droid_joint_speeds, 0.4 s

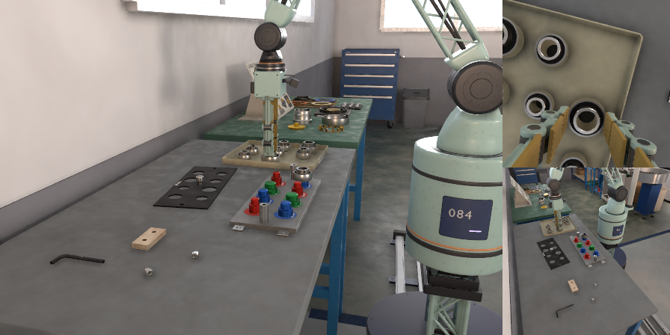R joints 89 29 128 0 23 -4, 44 -581 859, 0 0 -100, 100 9 0, 55. Torso joints 37. Base. Camera 1432 -188 1218, -91 -30 -29, -31 95 -1

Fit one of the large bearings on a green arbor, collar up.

[0.00, 0.00, 0.00, 0.00, 0.00, 0.00, 0.95, 0.000, 0.000, 0.000, 0.000]
